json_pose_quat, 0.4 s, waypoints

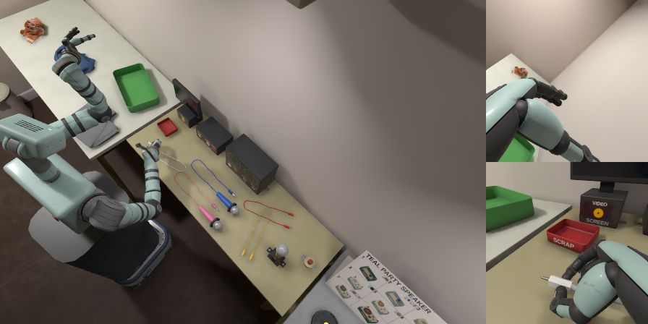R 478 91 38, -1 69 -72, 100 -5 -7, 4, tips 14 25 91, 16 44 92, 5 38 53. L 484 259 688, 100 9 -1, 9 -98 15, 81, tips 13 10 103, 18 -89 104, 3 -89 105. Base. Camera 36 -788 1464, 41 24 -88, 59 -81 6
{"right": {"position": [0.478, 0.091, 0.038], "rotation": [0.279, -0.681, -0.629, -0.250], "gripper": 0.004, "thumb": [0.014, 0.025, 0.091], "index": [0.016, 0.044, 0.092], "middle": [0.005, 0.038, 0.053]}, "left": {"position": [0.484, 0.259, 0.688], "rotation": [0.023, 0.704, 0.086, 0.704], "gripper": 0.081, "thumb": [0.013, 0.010, 0.103], "index": [0.018, -0.089, 0.104], "middle": [0.003, -0.089, 0.105]}, "base": [0.000, 0.000, 0.000]}

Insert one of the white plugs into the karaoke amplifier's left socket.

{"right": {"position": [0.495, 0.023, 0.055], "rotation": [0.249, -0.769, -0.522, -0.274], "gripper": 0.000, "thumb": [0.016, 0.037, 0.085], "index": [0.018, 0.032, 0.084]}, "left": {"position": [0.485, 0.259, 0.687], "rotation": [0.022, 0.705, 0.086, 0.704]}}
